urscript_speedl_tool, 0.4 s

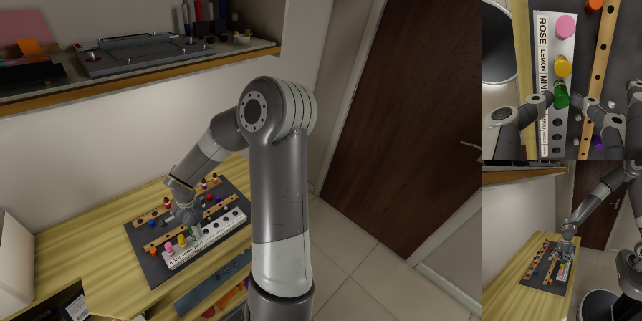R -184 738 469, -4 100 6, -61 -7 79, 22, tips 0 -24 176, 30 103 173, 0 21 178, -30 96 176. Base. Camera 841, 0 65 76, 100 0 0

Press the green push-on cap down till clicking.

speedl(in_tool([-0.001, 0.018, -0.047, 0.24, 0.00, 0.00]), a=5)
rq_move(198)
set_thumb([0.000, -0.011, 0.000])
set_index([0.000, 0.031, -0.022])
set_middle([0.000, 0.011, 0.000])
set_ring([0.000, 0.055, -0.035])
set_base([0.000, 0.000, 0.000])
